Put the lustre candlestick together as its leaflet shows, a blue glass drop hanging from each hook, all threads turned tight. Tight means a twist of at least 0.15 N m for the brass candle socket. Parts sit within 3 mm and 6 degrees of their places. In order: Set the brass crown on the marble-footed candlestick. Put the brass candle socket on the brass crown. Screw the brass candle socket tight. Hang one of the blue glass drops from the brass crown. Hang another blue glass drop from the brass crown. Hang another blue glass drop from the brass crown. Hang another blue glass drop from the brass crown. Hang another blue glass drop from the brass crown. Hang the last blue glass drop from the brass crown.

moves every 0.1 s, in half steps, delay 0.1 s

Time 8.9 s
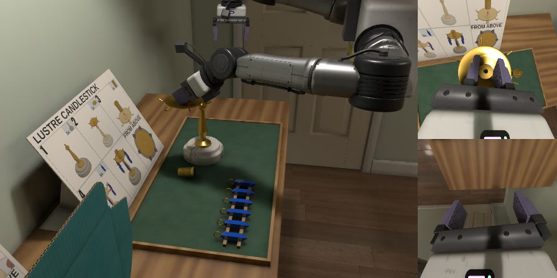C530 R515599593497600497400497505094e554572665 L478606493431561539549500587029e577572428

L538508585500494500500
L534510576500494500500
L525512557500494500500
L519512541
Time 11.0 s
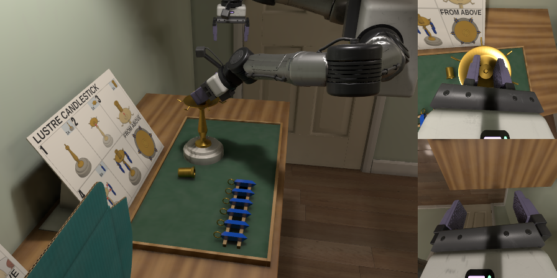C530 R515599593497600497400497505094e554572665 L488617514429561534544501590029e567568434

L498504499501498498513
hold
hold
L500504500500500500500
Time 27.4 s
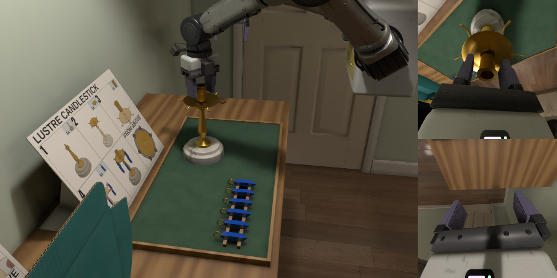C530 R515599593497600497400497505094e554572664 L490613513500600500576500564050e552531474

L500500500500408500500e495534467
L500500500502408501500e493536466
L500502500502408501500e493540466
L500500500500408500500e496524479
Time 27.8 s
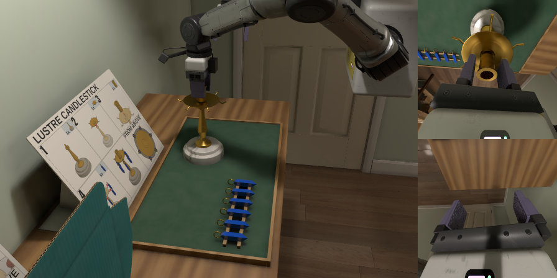C530 R515599593497600497400497505094e554572664 L490613513500600500519500598044e551538467

L500502500500408500500e498512490
L499498502500408500500e499502497
L500500500500414500500e499504497
L501500498500444500500
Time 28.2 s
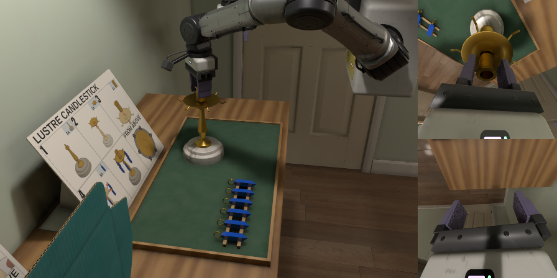C530 R515599593497600497400497505094e554572664 L490613513500600500454500589044e550541464

hold
hold
L499500502500500500460
L500500500500500500460
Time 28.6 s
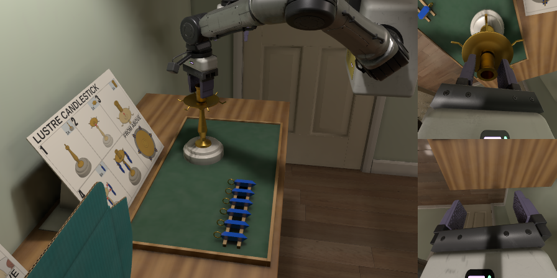C530 R515599593497600497400497505094e554572665 L490613513500600500440500580044e550541464

L500500500500500500460
hold
L500500500500500500460
L500500500500500500466
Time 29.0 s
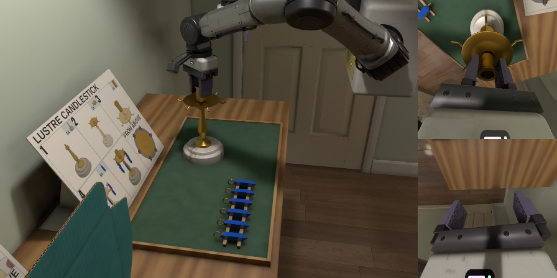C530 R515599593497600497400497505094e554572665 L490613513500600500440500580034e550541464

hold
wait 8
L500500500500546500500
L500500500500594500500
L500500500500612500500e493530481
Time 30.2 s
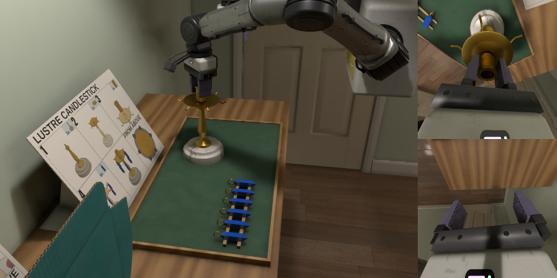C530 R515599593497600497400497505094e554572665 L490613513500600500459500591033e550542463

L500500500500612500500
L500502500500612500500
L499500502500614500500e494524489
L499500502500614500500
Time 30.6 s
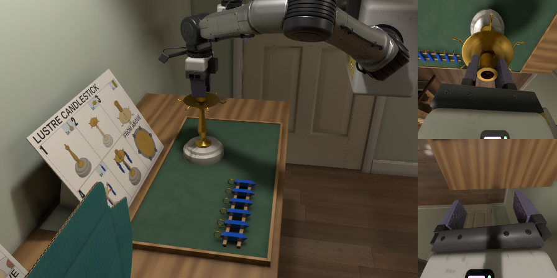C530 R515599593497600497400497505094e554572665 L490614513500600500530500595033e549547460

L499500502500614500500
L499500502500612500500e495522491
L499500502500612500500
L499500502500612500500
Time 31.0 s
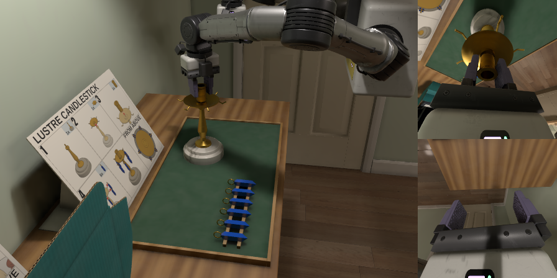C530 R515599593497600497400497505094e554572664 L490614513500600500594500533033e548552457

L499500502500614500500
L499500502500614500500e500500500
L499500502500614500500
L499500502500614500500e499498502
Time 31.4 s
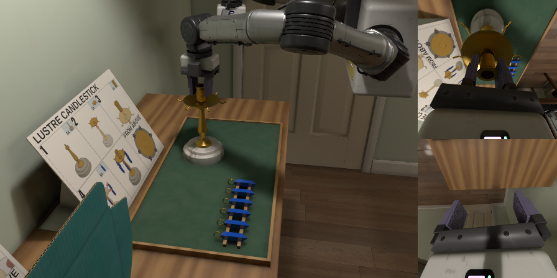C530 R515599593497600497400497505094e554572664 L490614513500600500588500452033e548554456

L499500502500612500500
L499500502500612500500
L499500502500614500500
L499500502500614500500e500492504
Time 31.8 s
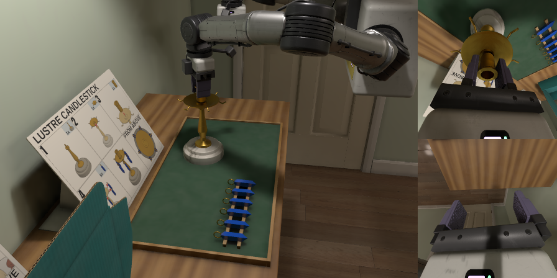C530 R515599593497600497400497505094e554572664 L490614513500600500524500403033e548555456

L499500502498606499511
L500500500500566500500
L500500500500524500500
hold
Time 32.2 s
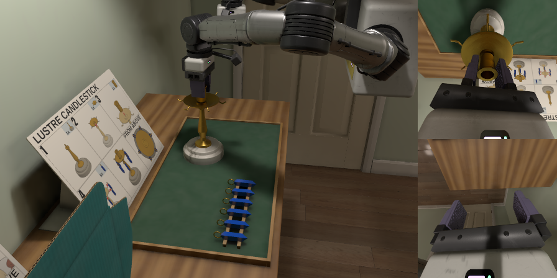C530 R515599593497600497400497505094e554572664 L490614513500600500464500407037e548554456

hold
L500500500
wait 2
L500500500500456500500
L500500500500414500500
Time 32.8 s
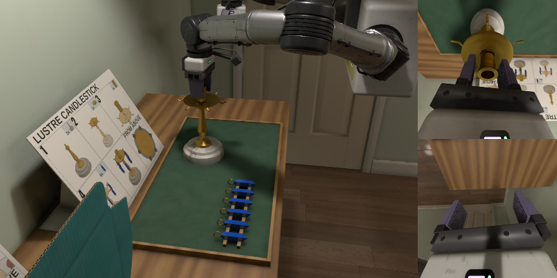C530 R515599593497600497400497505094e554572664 L490614513500600500464500407044e548554456

L500500500500394500500
L500500500500392500500e501486507
L500500500500394500500
L500502500500394500500
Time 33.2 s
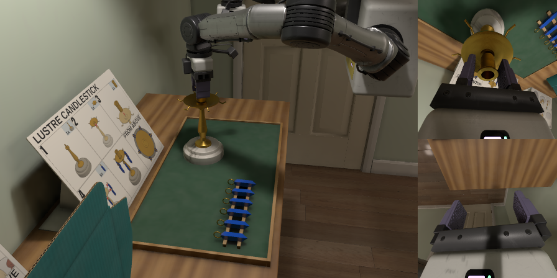C530 R515599593497600497400497505094e554572665 L490614513500600500533500405044e548551458

L500500500500392500500
L500498500500392500500
L500498500500394500500e504482511
L500500500499394502500
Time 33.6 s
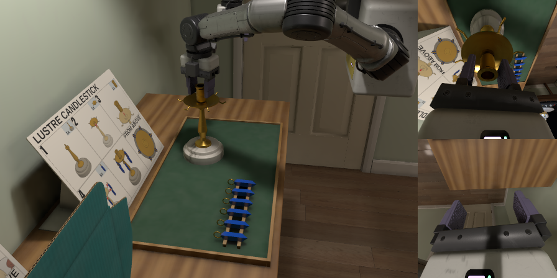C530 R515599593497600497400497505094e554572665 L490614513501600500590499457044e549546461

L500500500499392502500
L500500500500392500500
L500500500500392500500e502494505
L500500500500394500500e501500498
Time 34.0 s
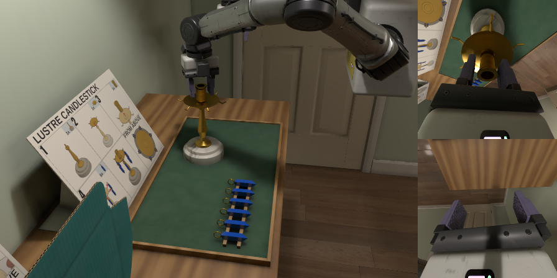C530 R515599593497600497400497505094e554572665 L490614513500600500594500533044e550541464

L500500500500394500500e500506496
L500500500499392502500e502498501
L500502500500392500500e501502498
L500500500500392500500e502496501
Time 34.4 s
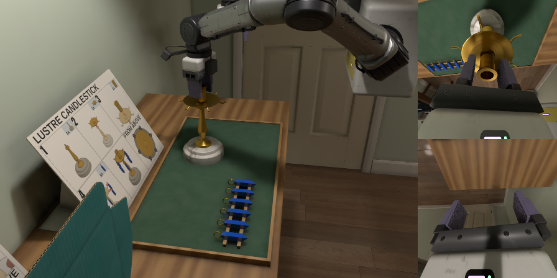C530 R515599593497600497400497505094e554572664 L490614513500600500552500585044e550542464

L500500500500394500500e499502497
L500500500500394500500e500498500
L500500500500392500500e499502497
L500500500500392500500e501498503
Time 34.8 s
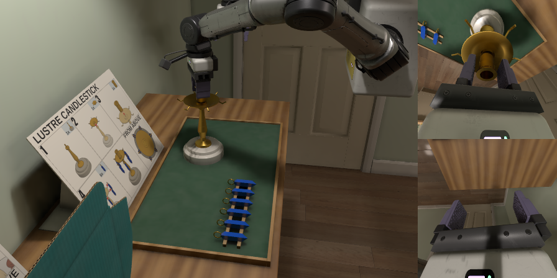C530 R515599593497600497400497505094e554572664 L490614513500600500476500597044e550541464

L500500500500394500500e501502498
L500500500500394500500e501498503
L500500500500392500500e499502497
L500500500500392500500e501496503
